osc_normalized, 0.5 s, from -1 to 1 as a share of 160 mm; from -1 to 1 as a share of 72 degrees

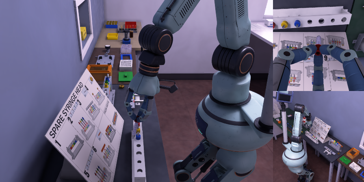R 359 220 1014, 19 12 -97, 52 83 20, 6, tips 0 -12 146, 9 5 146, -10 5 146. Base. Camera 401 823 1452, -5 -87 -49, -100 5 1

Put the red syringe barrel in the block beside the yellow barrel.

[0.111, -0.687, 0.101, -0.003, -0.135, -0.042, 1.00, 0.000, 0.000, 0.000, 0.000, 0.000, 0.000, 0.000, 0.000, 0.000, 0.000, 0.000, 0.000]
